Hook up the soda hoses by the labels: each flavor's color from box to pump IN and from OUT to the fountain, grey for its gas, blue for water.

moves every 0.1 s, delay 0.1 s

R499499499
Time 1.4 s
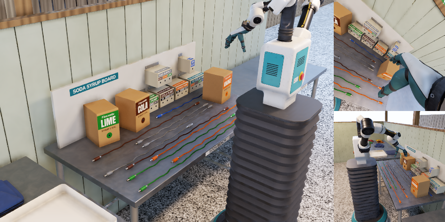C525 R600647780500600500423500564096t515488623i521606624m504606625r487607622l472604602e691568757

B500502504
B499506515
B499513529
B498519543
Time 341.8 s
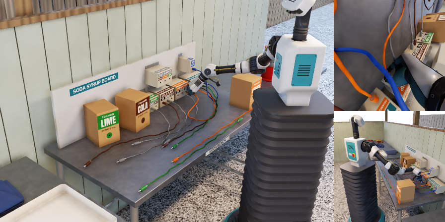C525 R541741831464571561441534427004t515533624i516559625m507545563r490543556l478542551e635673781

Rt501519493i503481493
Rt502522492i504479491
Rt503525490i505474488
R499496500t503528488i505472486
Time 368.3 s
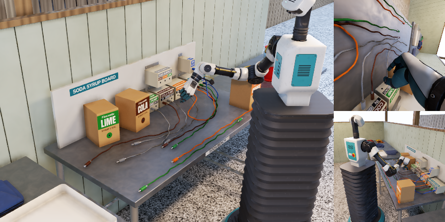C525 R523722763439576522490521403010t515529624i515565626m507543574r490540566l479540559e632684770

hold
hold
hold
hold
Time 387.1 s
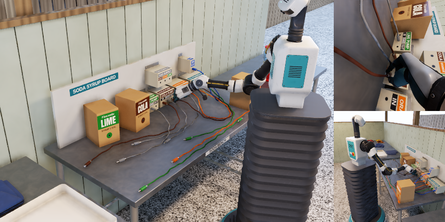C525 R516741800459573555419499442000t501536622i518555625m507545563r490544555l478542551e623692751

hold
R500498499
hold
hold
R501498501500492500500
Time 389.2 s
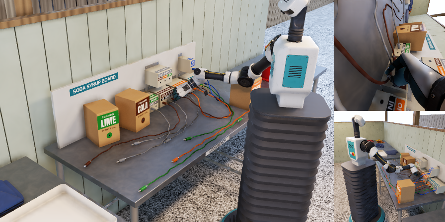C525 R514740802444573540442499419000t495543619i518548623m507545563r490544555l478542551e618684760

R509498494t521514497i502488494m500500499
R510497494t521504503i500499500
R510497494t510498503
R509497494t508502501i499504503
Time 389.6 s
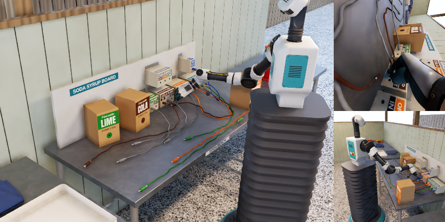C525 R518740800444573540441499419000t508552619i520536618m507545562r490544555l478542551e623686761

R506498495t508506498i500499500m499500500
Rt508508497i501496498
Rt508511495i501494496
Rt509513493i502492494
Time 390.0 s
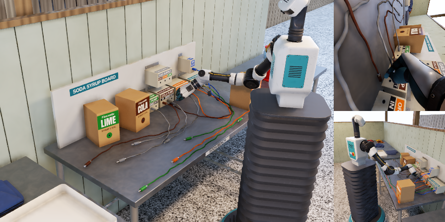C525 R519740799444573540441499419000t509554618i520535618m506546562r490544555l478542551e626686761

Rt509509496i501496497m501500499l500501499
Rt507500501i500505503m501501498r500501498l500501498
R501499499t506495503i499510505
R501506498497500502500t506490505i500514506m500499501r500499501l501499501
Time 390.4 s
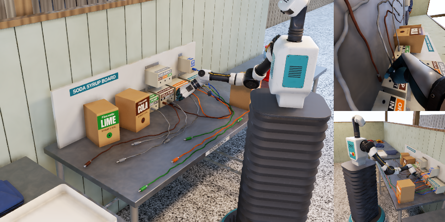C525 R519740799444573540442499419000t509554618i520536618m507547561r490544554l478543549e626686761

R500513497495500504500t505482506i499520506m500496506r500497506l502497504
R499515499494500504500t504477506i498526506m499497511r500497508l501497508
R497514500494500504500t504478505i499524506m500499507
R496510501496500503500m500500506
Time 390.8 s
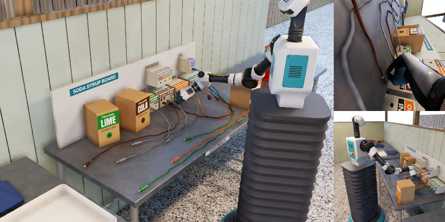C525 R518747799440572534442489419003t512534624i518560624m506543570r490541561l479539556e621685761

R496508500498500501500i498505501m500500504r500500502l500500502
R497505500t501499500r500500502l500500502
R499503500r500500502
R499501500r500500502l500500502
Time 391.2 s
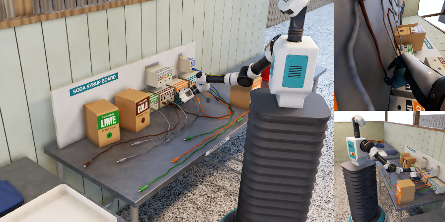C525 R517750800439572532442487420010t513529625i517565625m506543574r490541564l478539558e616683760

R499501499i499500500r500500502
hold
Rt501500500
Rt502501500
Ri499500500
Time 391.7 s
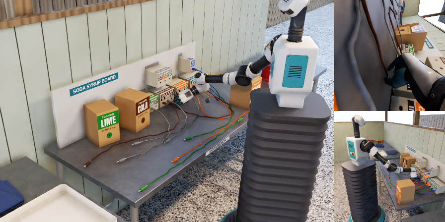C525 R516751800439573532442487420010t513529625i515565625m506543574r490541566l478539560e614682760

Rt503506500i500496500
Rt502506500
Rt502506500i500495500
Rt501506500i500495500
Rt501505500
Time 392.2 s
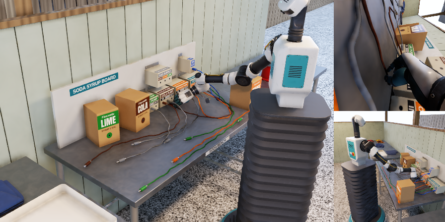C525 R516751800439573532442487420001t514536625i516560626m506543574r490541566l478539560e614682760

Rt501506500i500495500
Rt502506500i501494500
Rt502507500i501494500
Rt501508499i501492499
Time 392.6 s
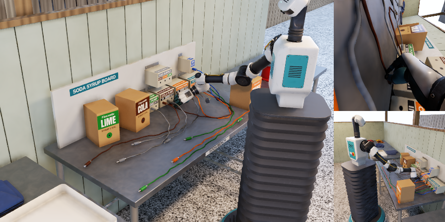C525 R516751800439573532442487420000t514538626i516556627m506543574r490541566l478539560e614682760

hold
Rt502512496i502489496l501500499
Rt503517494i503483494m500500497r500500497l501500497
Rt503523491i504477491
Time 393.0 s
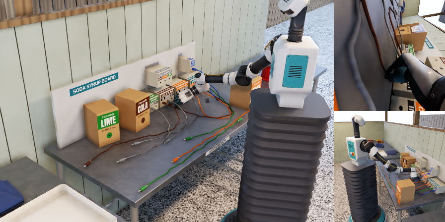C525 R516751800439573533442487420000t514539626i516556627m506543573r490541565l479539559e614682760

Rt503521492i504479492m500500497r500500497
Rt503523491i504478491m500500497r500500497l501500497
Rt503521493i504481493m500500497
Rt503523492i504479492m500500497r500500497
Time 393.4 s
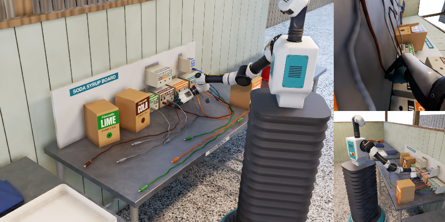C525 R516751800439572533442487420000t515539626i518555627m506544569r490540561l479539555e614682760

Rt502523491i502478491m500500497r500500497l500500498
Rm500500497l500500498
R507498495t503523491m500500497r500501497l500500498
R515497488t503519494i503483494m500500497l500501498
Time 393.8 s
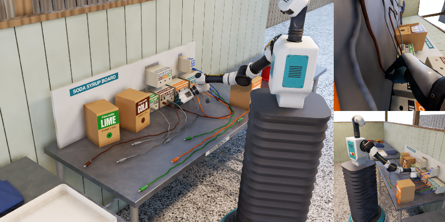C525 R517751799439573532442487420000t513539626i516554626m506544565r490540558l479539553e616683760

R522497484502502498500t503516495i502486495m500501498
R523497483504503496500t503518494i503484494m500501498r499501499
R523498484505504496500t503520493i503482493m500501499l500501499
R521498484504504496500t503515495i502486495r500501499
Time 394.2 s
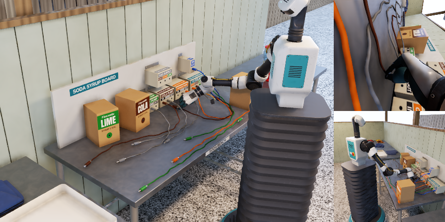C525 R527751793444574538438494421000t513539626i516555627m506545563r490542557l478541551e633690758

R514498489503503497500t503513496i502488496r500501499
Rr500501500l500501500
hold
Rm500500501
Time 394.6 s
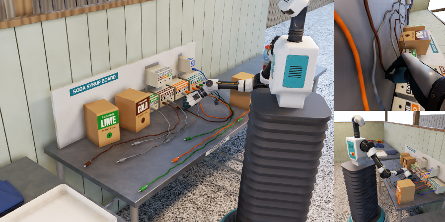C525 R530751791447574541436498423000t513539626i516555627m506545563r490543556l478542551e638692757

hold
hold
hold
Rt503512496i502488496l500499501
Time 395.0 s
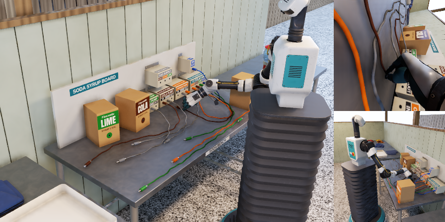C525 R530751791447574541436498423000t513539626i516555627m506545564r490543556l478542551e638692757

Rt503505498i501495498m500499504r500498502
Rt502496499i499504499m500500506r500498506l500499504
Rt502492499i499508499m500500506l501499504
Rt502491499i499509499m500500503
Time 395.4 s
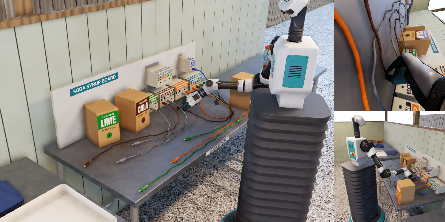C525 R530751791447574541436498423000t514536625i516558626m506544569r490541561l478540555e638692757

Rm500500502r500500502l500500502
Ri500503500m500500502r500500502l500500502
Rt500499500m500500502r500500502
Rt500501500i500499500m500500502r500500502l500500502
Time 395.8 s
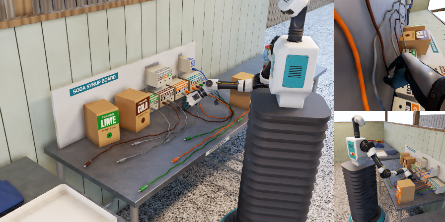C525 R530751791447574541436498423010t515529624i515564625m506544572r490541564l478540557e638692757

Rt500501500r500500502
R500495499m500500501l501500501
R499489500m500499501
R497483502500502500500l501499501
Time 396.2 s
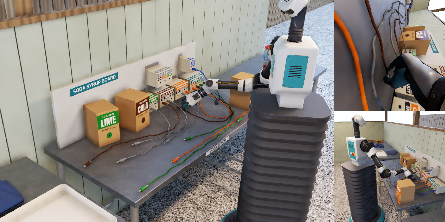C525 R530750791447574541436498423009t515530624i515563625m506544573r490541566l478540558e638692757

R495481504500504500500
R494482505500505500500
R492484506500505500500
R492487506500505500500
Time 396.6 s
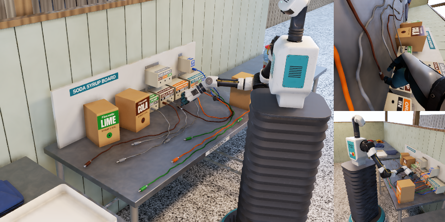C525 R528743794450574544431497427008t515530624i515563625m507543574r490541566l479539559e638691758

R495492503
hold
R501498499
hold
R500501499501501500500
R497509500501505500500
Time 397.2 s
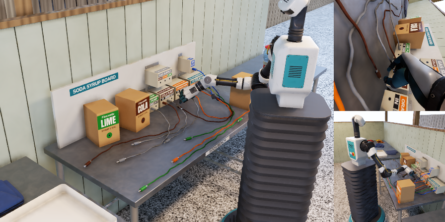C525 R526741795451574546429497429008t515530624i515563625m507543574r490541566l479539559e636691757

R495515501500508500500
R495515500500507500500
R496512500500504500500
R499509500
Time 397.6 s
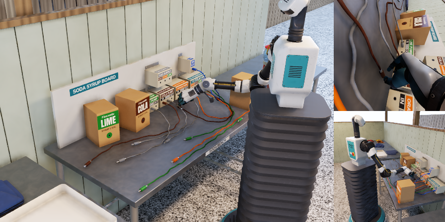C525 R525747796456574550423498436008t515530624i515563625m507543574r490541566l479539559e632694753

R500506499
R500504499
R500503499
R501503499
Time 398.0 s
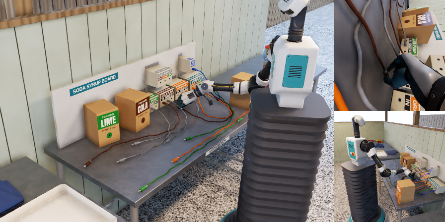C525 R524751796456574550423498436008t515530624i515563625m507543574r490541566l479539559e631694752

R501502499
hold
hold
Rt501504500i500496500
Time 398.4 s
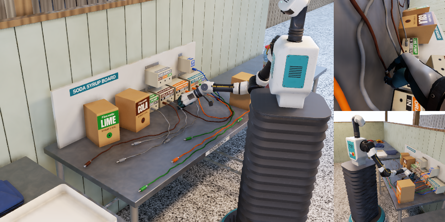C525 R524751796456574550423498436008t514530624i515563625m507543574r490541566l479539559e630694752

hold
Ri500495500
Ri501495500
Rt502508498i502491497
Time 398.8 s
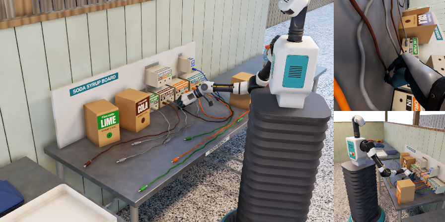C525 R524751796456574550423497436005t514533624i515561626m507543574r490541566l479539559e630694752

Rt503519493i504481492m500500497r500500497l500500498
R501500499t504529488i505472486
Rm500500497r500500497l501500497
Ri504473487m500500497r500500497
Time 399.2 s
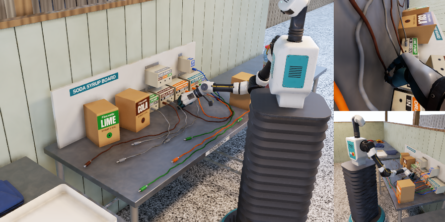C525 R524751796456574550423497436002t514535624i517559625m507543571r490540563l479539558e630694752

Rm500500497l501501498
Rm500500497r500500497l500500498
hold
Rm500500497r500501497l500500498
R501496499
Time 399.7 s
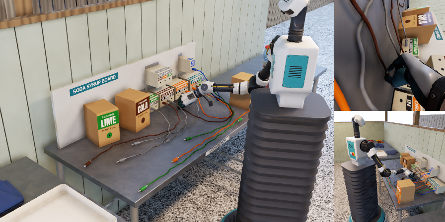C525 R524751796456574550423497436002t514535624i516559625m507544567r490540560l479539554e630694752

R501487499501498500500m500500497r500501497l500501498
R500478500501494500500t504522491i504478491m500500497l500501498
R498474501501490499500t503514495i502486495r500501498
R496476502501489499500t503512496i502488496m500501498l500501499
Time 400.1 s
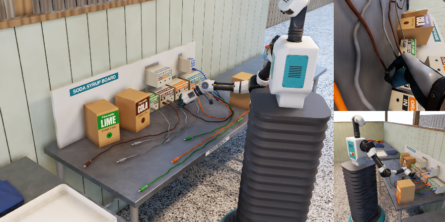C525 R524747796454574549425498433002t514535624i516559625m507544564r490541557l478541552e632693754

R492481504501490499500r499501499l500501499
R491487505500492499500t502512496r499501499
R491492505500496500500
R493496504
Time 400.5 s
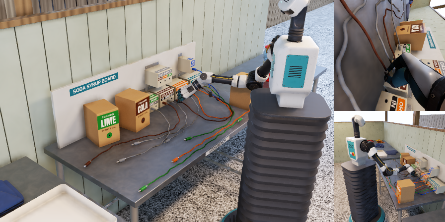C525 R521740798448574543436500423003t515534624i516560625m507545562r490543556l478542551e627688760

hold
hold
R501498499
hold
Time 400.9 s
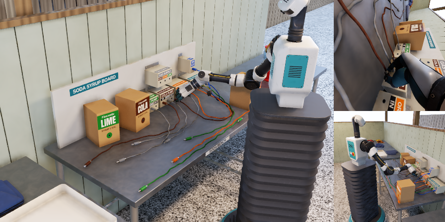C525 R519739799448574543436500423003t515534624i516560625m507545562r490543556l478542551e626688759

R500498500
R498498502500499499500
R496498503499499499500
R496498503
R497498502
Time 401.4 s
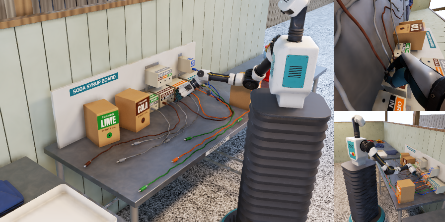C525 R518740800448575541437500422003t515534624i516560625m507545562r490543556l478542551e623686760

R498497501
R499498500
R499498500
R498498501
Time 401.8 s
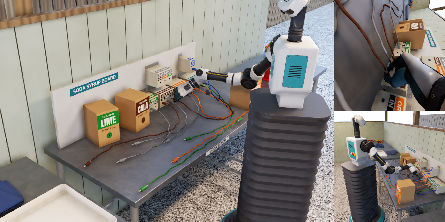C525 R517740801449575541437500422003t515534624i516560625m507545562r490543556l478542551e621686760

R498498501
R499498500
hold
hold
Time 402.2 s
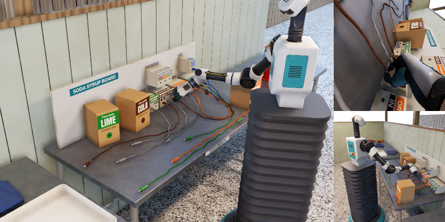C525 R516740802449575541437500422003t515534624i516560625m507545562r490543556l478542551e620685760

R499497501500499500500
R498497503500497500500
R497497503501497500500t500514496i502486495
R496497503501497500500t500516494i502483493
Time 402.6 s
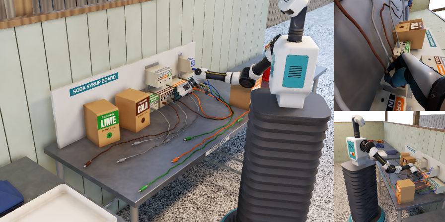C525 R516740802448575540439500421003t516534624i516560625m507545562r490543556l478542551e618684760

R495497504t500519493i503480492
R496497504500499500500t501522491i504478490
R497497502t501525490i505476489
R497497502t501527488i505473487
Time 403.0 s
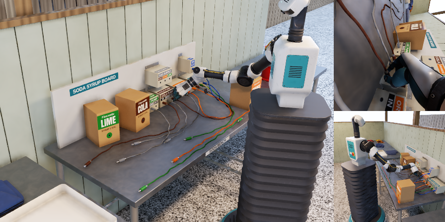C525 R515739803447576538441500419002t516534624i516559625m507545562r490543556l478542551e616682761

hold
hold
hold
R499499500
R501500498
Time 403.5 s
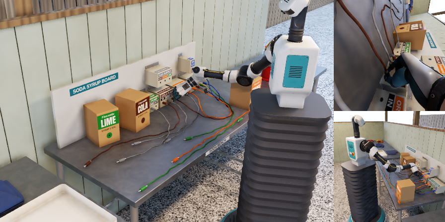C525 R515739803447576538441500419002t516535624i516559625m507545562r490543556l478542551e616682761

R501500498
hold
Rt501524490i505475489
Rt501527489i505473487
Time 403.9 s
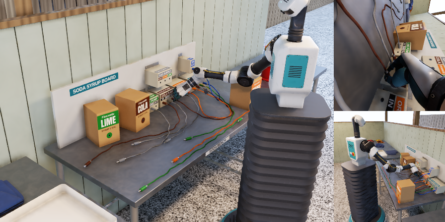C525 R515740803447575539441500419002t515535624i516559625m507545562r490543556l478542551e616683761

Rt501521492i504479491
Rt500507498i501492498
R501498498500499500500t500499500i499501500
Rt500497500i499503500
Rt500497500i499503500
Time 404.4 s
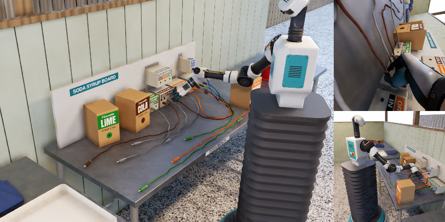C525 R515740803446575539442500419005t515533624i516561626m507545562r490543556l478542551e617683761

R500498499
R501498499
R504498496500502500500m500500502r500499502l500499501
R508498493500504500500m500499503l500499502
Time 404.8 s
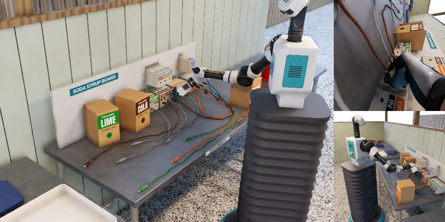C525 R515740803446575539441500419008t515531624i515563625m507545562r490543556l478542551e617683761

R509499491500505500500t500499500m500499505r500499504l501499504
R508498492501504500500i500501500m500500503l501499502
R505498494m499500507r500499506l501499505
R502498497500501500500
